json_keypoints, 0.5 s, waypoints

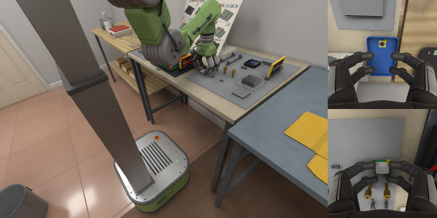R 398 -97 810, 0 0 -100, 1 100 0, 24, tips 18 -20 130, 18 20 130, -18 17 129, -18 -17 129. L 544 466 933, 0 1 -100, 3 100 1, 33, tips 18 24 130, 18 -24 130, -18 -24 130, -18 23 130. Base. Camera -133 -555 1193, 37 65 -66, 80 -58 -13
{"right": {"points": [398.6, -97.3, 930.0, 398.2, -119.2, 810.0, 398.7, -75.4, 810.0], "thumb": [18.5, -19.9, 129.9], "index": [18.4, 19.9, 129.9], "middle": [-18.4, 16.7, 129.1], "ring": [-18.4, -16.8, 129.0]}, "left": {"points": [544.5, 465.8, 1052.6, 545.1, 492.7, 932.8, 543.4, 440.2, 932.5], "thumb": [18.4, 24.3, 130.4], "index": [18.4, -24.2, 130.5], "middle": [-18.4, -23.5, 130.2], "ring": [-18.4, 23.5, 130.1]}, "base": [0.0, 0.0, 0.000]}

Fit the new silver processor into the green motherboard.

{"right": {"points": [398.7, -97.1, 936.3, 398.5, -111.3, 816.3, 398.8, -82.9, 816.3], "thumb": [18.4, -16.0, 128.9], "index": [18.4, 14.0, 128.0], "middle": [-18.4, 14.2, 128.3], "ring": [-18.4, -14.4, 128.2]}, "left": {"points": [544.6, 465.6, 1052.8, 545.2, 492.6, 932.9, 543.5, 440.1, 932.6], "index": [18.4, -24.3, 130.4], "middle": [-18.4, -24.1, 129.9], "ring": [-18.4, 24.0, 129.8]}, "base": [-0.1, -0.1, 0.000]}
